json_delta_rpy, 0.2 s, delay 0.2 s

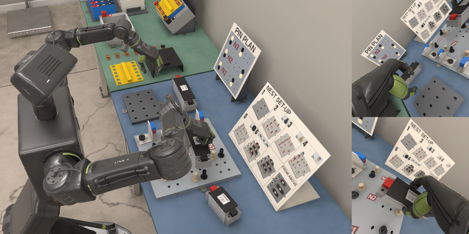R 512 -40 162, 0 0 -100, 100 -9 0, 52, tips 15 14 124, 24 81 125, 6 81 126, -10 43 56, -22 42 51. L 445 375 219, 0 -1 -100, -94 35 0, 34, tips 15 -23 124, 24 -72 125, 6 -71 125, -10 -40 66, -21 -39 59. Base. Camera 148 -899 1174, 22 69 -69, 95 -31 0

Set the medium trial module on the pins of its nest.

{"right": {"position": {"x": -27.6, "y": 19.1, "z": -7.7}, "rotation": {"roll": 0.0, "pitch": 0.0, "yaw": 1.3}, "grip": 0.39}, "left": {"grip": 0.36}}
